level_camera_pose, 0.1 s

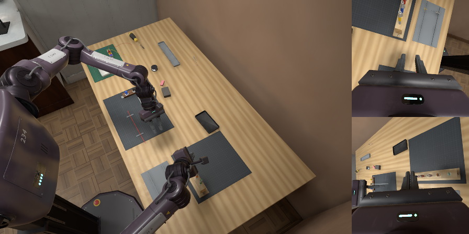R 25 891 395, 26 73 63, 42 50 -76, 1. L -132 946 561, 20 86 -46, -79 -14 -60, 26. Base. Camera 1905, -4 83 55, 100 5 0
R506723349526573563542550424001 L467736390520586454421486440026 B500500500

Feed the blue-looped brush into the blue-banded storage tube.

R506724349526574562542550424000
